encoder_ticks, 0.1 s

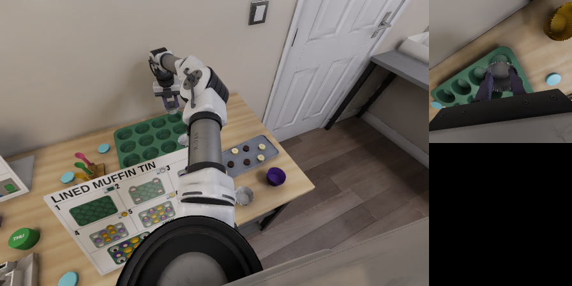R joints 20 100 -123 46 -59 74 -153, 930 -13 108, 0 0 -100, -14 -99 0, 34. Torso joints 685. Base. Head -16 52. Camera 242 -21 670, 59 -17 -79, -28 -96 0
2279,3186,649,2572,1376,2895,305,34,685,0,0,2048,1865,2640

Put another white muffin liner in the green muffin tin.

2280,3182,650,2576,1372,2890,302,35,685,0,0,2048,1865,2640
